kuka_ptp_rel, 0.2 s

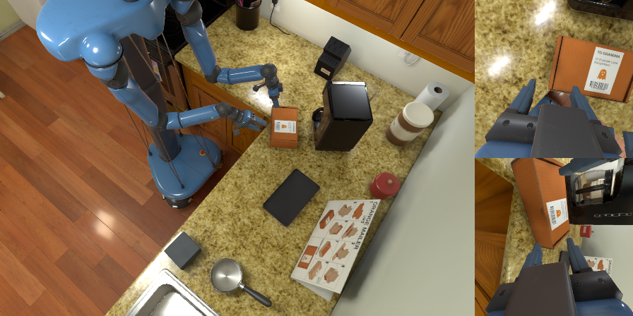R joints -46 9 93 -16 -45 -71, 523 185 122, 71 46 -53, 45 29 85, 50. L joints 18 9 112 -4 -104 14, 500 367 131, 25 16 -96, 54 -84 0, 70. Torso joints 815. Base. Camera 916 -580 1458, -25 36 -90, 80 60 2

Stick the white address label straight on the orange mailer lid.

R: PTP_REL {A1 -0.05, A2 -0.10, A3 0.17, A4 -0.06, A5 -0.05, A6 0.04}
L: PTP_REL {A1 2.84, A2 -2.40, A3 3.52, A4 0.43, A5 1.27, A6 -2.75}
